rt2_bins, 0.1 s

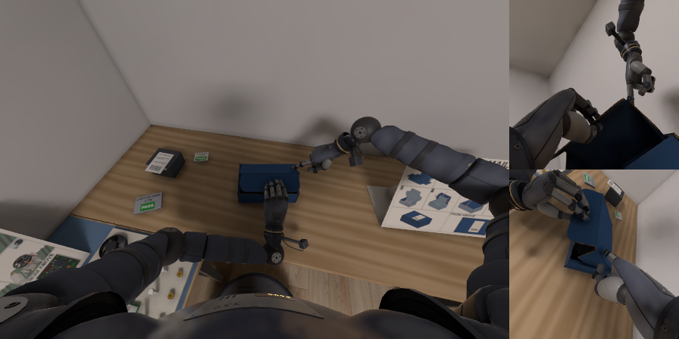R 509 -252 142, -7 -19 -98, 34 92 -21, 0, tips 30 83 86, 27 146 94, 5 40 64, -9 38 59, -21 38 55. L 447 -88 159, 100 -1 -9, -9 12 -99, 5, tips 15 -35 124, 20 -55 126, 3 -54 125, -13 -50 122, -28 -52 109. Base. Head -1 52. Camera 125 -1 664, 61 -1 -79, -1 -100 0

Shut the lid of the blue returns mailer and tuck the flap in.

0 128 128 128 128 128 128 255 128 128 128 128 128 128 128 128 128 128 128 128 128 128 128 128 128 128 128 128 128 187 128 135 128 129 119 127 128 120 128 128 119 128 128 120 128 128 128 128 128 128
